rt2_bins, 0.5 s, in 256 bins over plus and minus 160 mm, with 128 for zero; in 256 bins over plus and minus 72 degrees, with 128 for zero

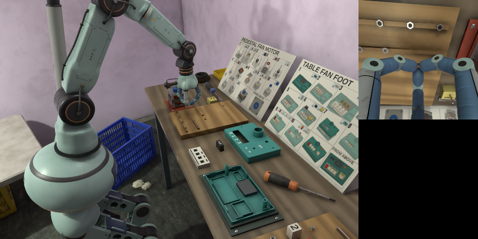R 412 108 77, 0 0 -100, 47 88 0, 6, tips 0 -11 132, 10 6 133, -9 5 133. Base. Camera 107 -934 633, 20 84 -50, 95 -29 -9

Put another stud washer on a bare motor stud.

0 139 202 167 128 128 153 254 128 128 128 128 128 128 128 128 128 128 128 128
